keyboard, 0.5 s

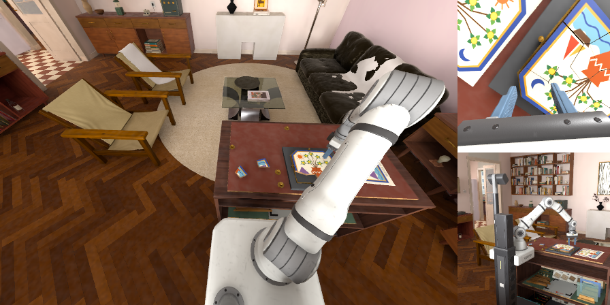R 530 636 504, 1 100 0, -74 1 -67, 58. Base. Head 3 52. Camera 1530, 0 78 62, 100 0 0

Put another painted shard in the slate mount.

> a78 r9 s5 e6 z3
